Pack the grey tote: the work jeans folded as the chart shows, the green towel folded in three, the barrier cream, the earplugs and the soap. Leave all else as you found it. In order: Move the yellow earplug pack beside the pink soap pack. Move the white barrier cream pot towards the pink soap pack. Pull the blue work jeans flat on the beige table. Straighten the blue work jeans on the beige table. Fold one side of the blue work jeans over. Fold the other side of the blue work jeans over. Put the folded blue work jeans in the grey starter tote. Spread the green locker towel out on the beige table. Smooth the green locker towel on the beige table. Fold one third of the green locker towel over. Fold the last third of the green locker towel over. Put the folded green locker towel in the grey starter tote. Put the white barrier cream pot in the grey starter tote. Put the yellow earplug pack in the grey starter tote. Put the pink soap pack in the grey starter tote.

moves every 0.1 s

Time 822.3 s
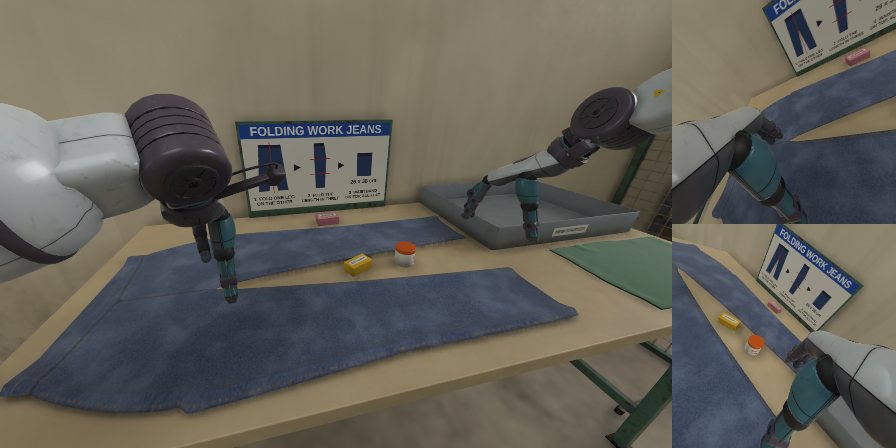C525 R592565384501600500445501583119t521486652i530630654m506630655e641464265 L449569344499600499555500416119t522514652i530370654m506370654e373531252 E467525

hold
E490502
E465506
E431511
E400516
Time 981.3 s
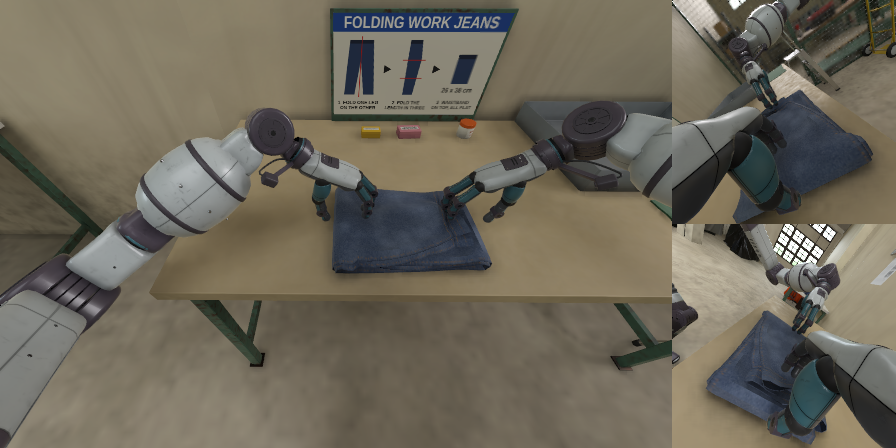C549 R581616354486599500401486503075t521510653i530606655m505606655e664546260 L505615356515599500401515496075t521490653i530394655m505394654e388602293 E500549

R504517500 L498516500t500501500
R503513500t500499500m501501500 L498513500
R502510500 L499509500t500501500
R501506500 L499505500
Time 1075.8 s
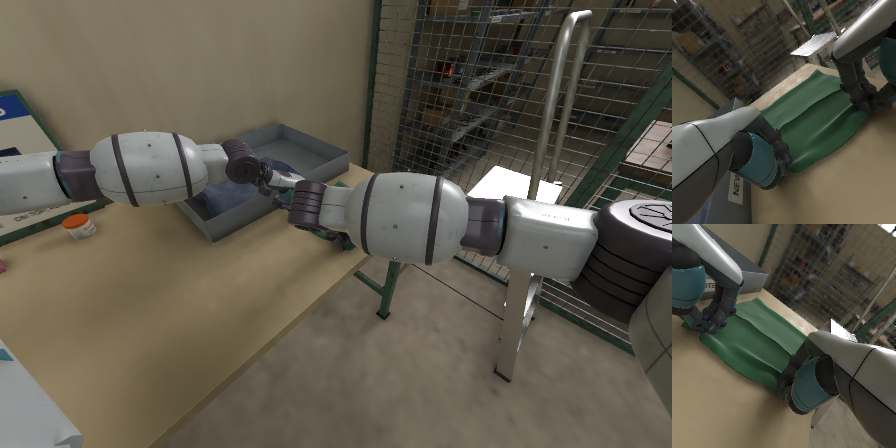C541 R503630373503600505557494582000t519556649i526567654m506563651e588558297 L469629406504600504427506431000t522442649i531433653m506435652e358553319 E529541

Rt505522490 Lm500506498
Ri504479491m501496498
R501503500i504479491
Ri500479491m501495498 Li498518492m501506497
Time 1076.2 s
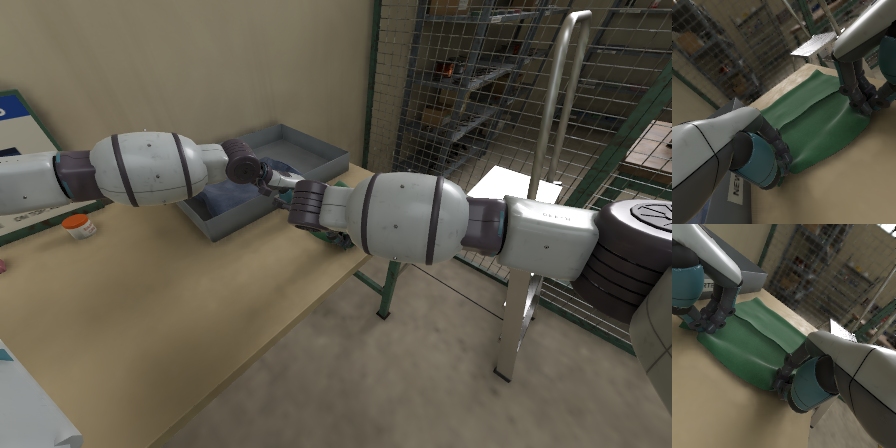C541 R503630373503600505557494582000t521558649i535562653m506564652e588558296 L469629406504600504427506431000t522442649i531432653m506435652e358553319 E529541

Rt504521490i494484492m500494497
Ri493487494
hold
Ri497487494
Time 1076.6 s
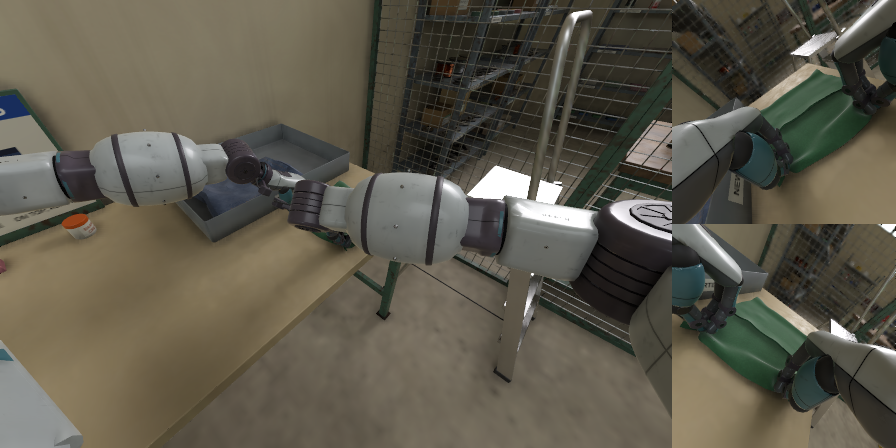C541 R503630373503600505557494582000t518561648i531559652m505565653e588558296 L469629406504600504428506431000t522442649i532432653m506435652e358553319 E529541

Ri497486493
R500502500t506515493i496488494m501493497 L500503500t502483493i497516493m500505498
R499500500t503503499i494500499m501498499 L499501500t501495499i497509497m500501500
R499497500499500500500t502488504i496510502m500504501 L499498500499500501500t500511503i498498500m499493502
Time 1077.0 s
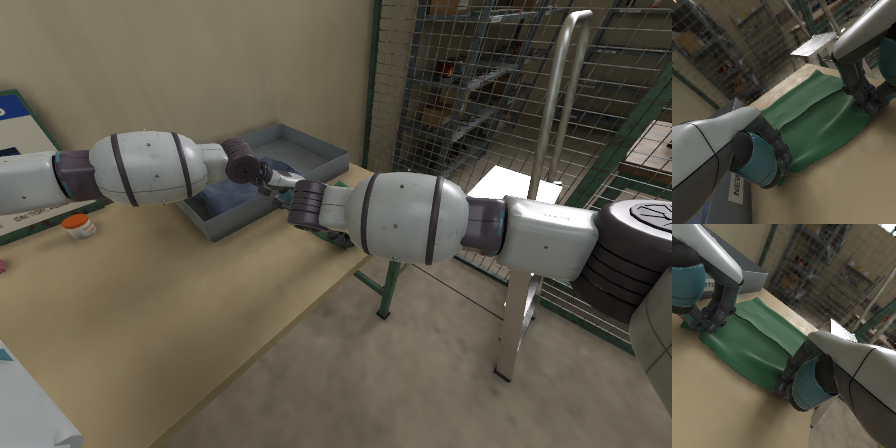C541 R503629373503600505557494582000t517562647i530559652m505567653e588558296 L469628405504600504427506431000t522442649i530431654m506435653e358553318 E529541

R500495500499500501500t504479506i500515503m501508502 L498496500t499518504i499493501m500489502
R500493499499500501500t504482506m500504502 L498493499499500501500t500516504i500496501m500492502
R499492498498500501500t504479506i500516504m500507501 L498491499499500501500t500513503i500494501m500494501
R498491499t505482506i500513504m501501500 L499490499499500501500t500504501m500498500
